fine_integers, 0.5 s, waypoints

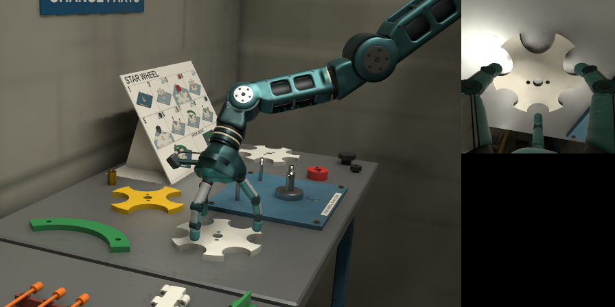R 438 419 41, -1 0 -100, 5 -100 0, 133, tips 0 -75 153, 65 38 153, -65 37 153. Base. Camera -240 1306 485, 57 -78 -26, -79 -61 5
43774,41945,4113,31375,829,-156,13329,0,-7498,15255,6516,3762,15265,-6462,3731,15293,0,0,0

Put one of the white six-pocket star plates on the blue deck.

43858,41930,2426,31403,831,6,13358,0,-7493,15252,6499,3723,15300,-6484,3755,15286,0,0,0
